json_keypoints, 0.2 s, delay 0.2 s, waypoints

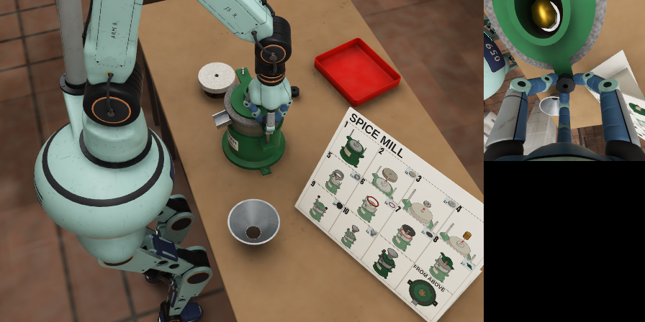R 293 -94 207, 0 0 -100, 69 -73 0, 24, tips 0 -20 146, 18 13 146, -15 9 145. Base. Camera -63 -894 1275, 20 54 -82, 94 -34 0
{"arm": {"points": [292.5, -94.8, 327.1, 277.5, -78.4, 207.1, 307.7, -110.4, 207.0], "thumb": [0.0, -19.6, 146.0], "index": [18.3, 13.1, 145.7], "middle": [-15.4, 9.0, 145.1]}, "base": [0.0, 0.0, 0.000]}

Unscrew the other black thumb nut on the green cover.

{"arm": {"points": [292.4, -94.5, 328.0, 277.3, -95.1, 208.0, 307.6, -93.2, 208.0], "thumb": [0.0, 1.0, 135.5], "index": [-5.7, -5.9, 129.7], "middle": [7.1, -2.9, 131.1]}, "base": [-0.6, 0.2, 0.000]}
